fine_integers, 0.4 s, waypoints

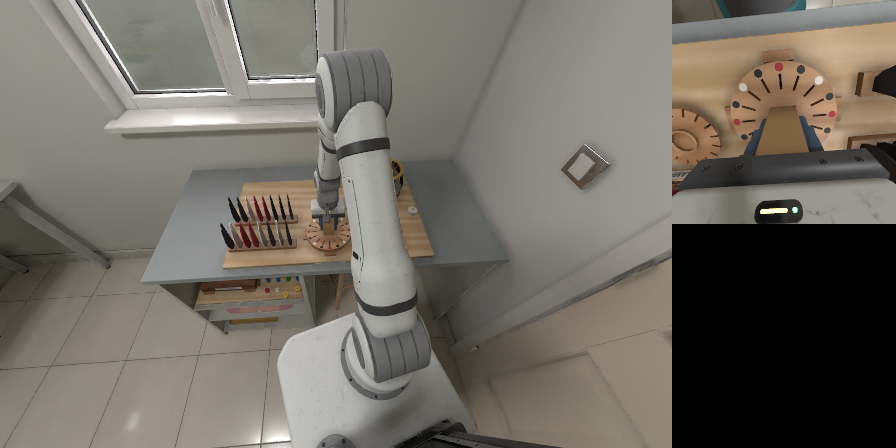R 510 -38 65, 0 1 -100, 28 96 1, 39. Base. Head -20 52. Camera -7 124 761, 58 -22 -78, -35 -94 0
50989,-3848,6460,-4502,-31083,-120,3898,0,0,0,-3548,9018

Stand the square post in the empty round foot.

51001,-3848,5440,-4498,-31065,-120,3691,1,0,0,-3544,9017
